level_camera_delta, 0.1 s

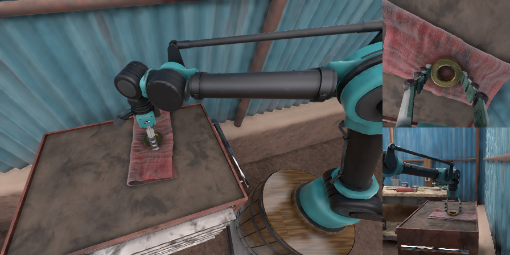R -149 503 359, 0 100 0, -36 0 93, 72. Camera 537, 0 78 63, 100 0 0

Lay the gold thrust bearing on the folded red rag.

R500504500500500500490
